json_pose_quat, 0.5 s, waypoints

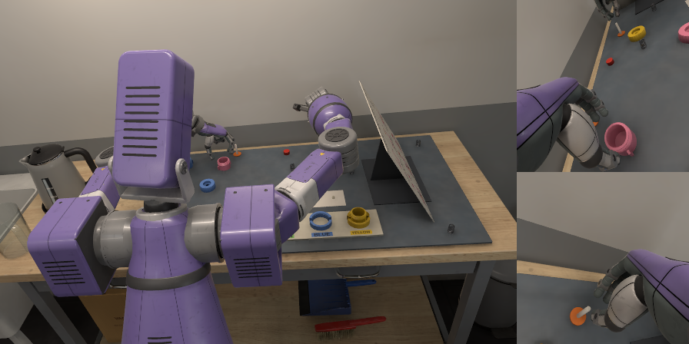R 697 -408 92, 0 0 -100, 86 -51 0, 17, tips 15 31 124, 24 63 126, 6 63 125, -10 40 66. L 673 -12 77, 0 0 -100, -49 87 0, 54, tips 15 -12 125, 24 -81 126, 6 -82 126, -10 -40 66. Base. Camera -505 -285 855, 80 10 -59, 3 -99 -12
{"right": {"position": [0.697, -0.408, 0.092], "rotation": [0.002, 0.868, 0.496, 0.000], "gripper": 0.017, "thumb": [0.015, 0.031, 0.124], "index": [0.024, 0.063, 0.126], "middle": [0.006, 0.063, 0.125], "ring": [-0.010, 0.040, 0.066]}, "left": {"position": [0.673, -0.012, 0.077], "rotation": [0.000, -0.252, 0.968, -0.002], "gripper": 0.054, "thumb": [0.015, -0.012, 0.125], "index": [0.024, -0.081, 0.126], "middle": [0.006, -0.082, 0.126], "ring": [-0.010, -0.040, 0.066]}, "base": [0.000, 0.000, 0.000]}

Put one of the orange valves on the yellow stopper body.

{"right": {"position": [0.698, -0.400, 0.063], "gripper": 0.008, "thumb": [0.015, 0.036, 0.125], "index": [0.024, 0.057, 0.126], "middle": [0.006, 0.058, 0.126], "ring": [-0.010, 0.041, 0.066]}, "left": {"index": [0.024, -0.082, 0.126]}}
